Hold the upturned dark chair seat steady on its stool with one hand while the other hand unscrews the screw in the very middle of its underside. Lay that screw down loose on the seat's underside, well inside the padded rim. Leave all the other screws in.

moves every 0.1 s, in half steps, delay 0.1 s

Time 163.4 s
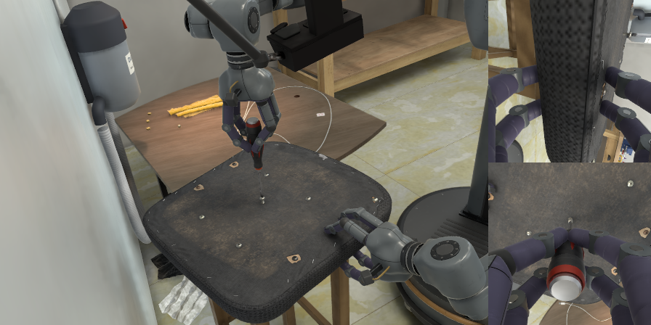C533 R489623461500600500403500523000t523490675i522508674m478506674r478490674e527567560 L532676429445542573474409533063t522546675i522463675m478464674r478546675e665623414

R498504500500400500500
R500504500500400500500
R500504500500400500500
R498504500500418500500
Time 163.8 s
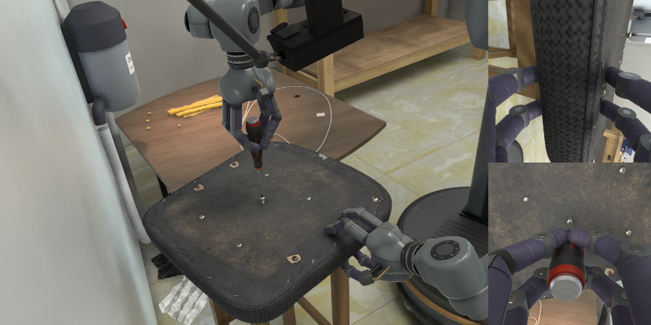C533 R489623461500600500414500450000t523490675i522508674m478506674r478491674e527567560 L532676429445542573474409533063t522546675i522463675m478464674r478546675e665623414

R498504502500458500500
hold
R500504500
hold
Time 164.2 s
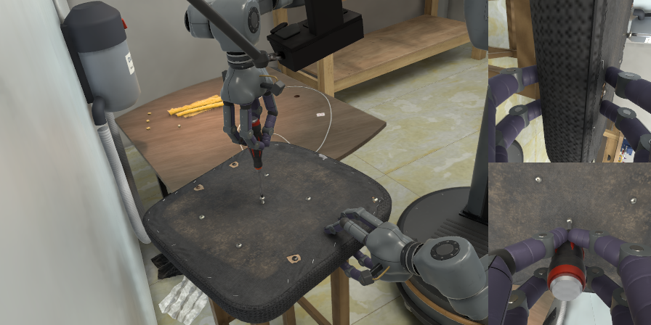C533 R489623461500600500438500421000t523490675i522508674m478506674r478491674e527567560 L532676429445542573474409533063t522546675i522463675m478464674r478546675e665623414

R500502500
R500500500
R498498500500518500500
R498498500500558500500
R500498500500588500500
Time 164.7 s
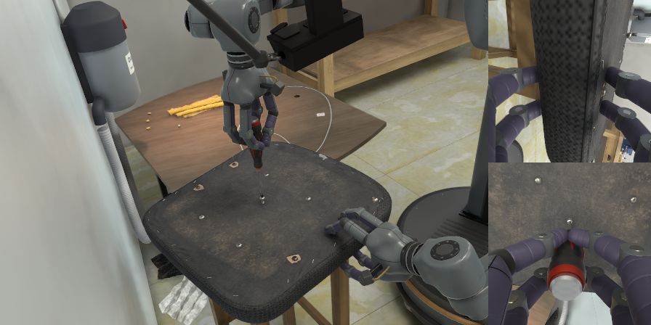C533 R489623461500600500434500425000t523490675i522508674m478507674r478491674e527567560 L532676429445542573474409533063t522546675i522463674m478464674r478546675e665623414

R500498500500598500500
R500498500500600500500e500496502
R500498500500600500500
R500498500500600502500
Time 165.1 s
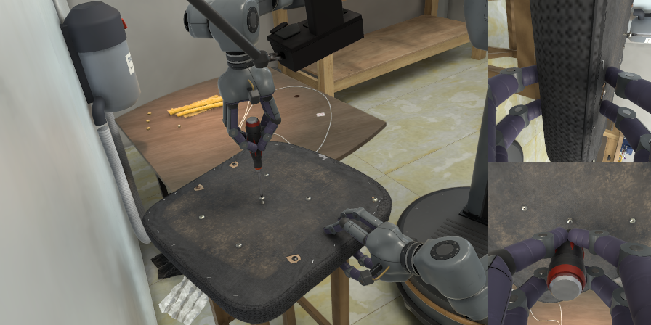C533 R489623461500600500401500486000t523490675i522508674m478507674r478491674e527567559 L532676429445542573474409533063t522546675i522463674m478464674r478546675e665623414

R502500500500600502500
R500500500500600500500
R500498502500600500500
R500498500500600500500
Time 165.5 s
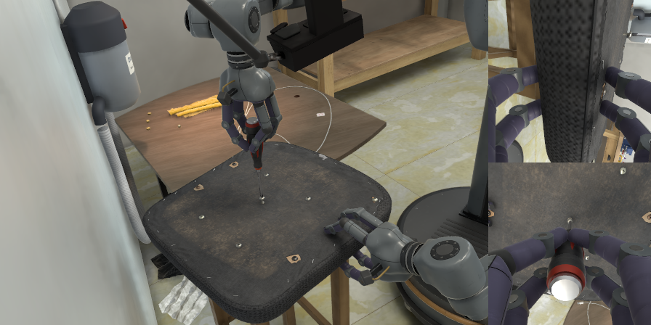C533 R489623461500600500419500559000t523490675i522508674m478507674r478491674e527567560 L532676429445542573474409533063t522546675i522463675m478464674r478546675e665623414

R500500500500598500500
R500500500500598500500
R502498500500600500500
R502498500500600500500
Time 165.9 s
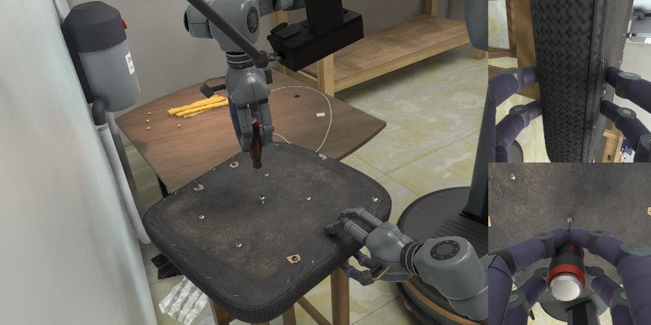C533 R489623461500600500481500598000t523490675i522508674m478507674r478491674e527568560 L532676429445542573474409533063t522546675i522463674m478464674r478546675e665623414

R500500500500600500500
R500500500500600500500
R500498500500600500500e500494502
R500498500500598500500
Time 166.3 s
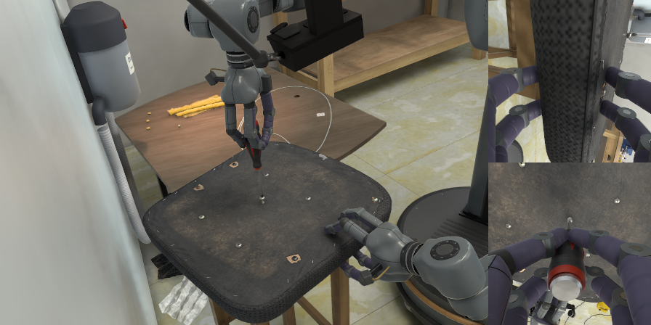C533 R489623461500600500554500584000t523490675i522508674m478507674r478491674e527569560 L532676429445542573474409533063t522546675i522463674m478464674r478546675e665623414

R500498500500598500500
R500502500500600500500
R500500500500600500500
R500498500500600498500
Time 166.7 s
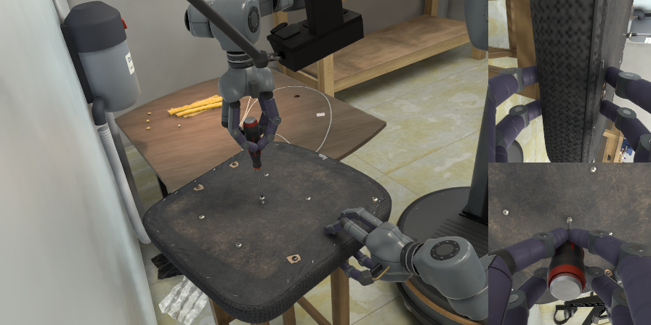C533 R489623461500600500597500524000t523490675i522508674m478507674r478491674e527569560 L532676429445542573475409533063t522546675i522463675m478464674r478546675e665623414

R500498500500600500500
R500500500500600500500
R500500500500600500500
R500500500500600500500
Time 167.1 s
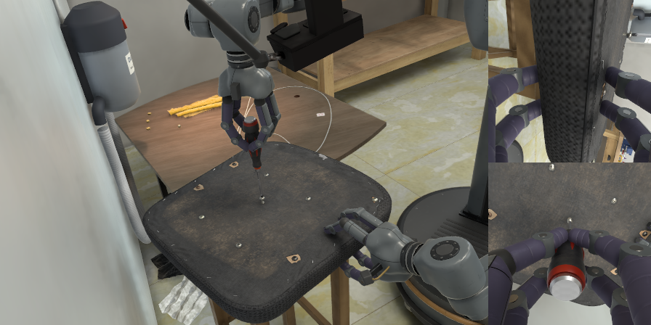C533 R489623461500600500587500450000t523490675i522508674m478507674r478491674e527570560 L532676429445542573475409533063t522546675i522463675m478464674r478546675e665623414

R500498498500598500500
R500498500500598500500
R500500500500600500500
R500502500500600500500
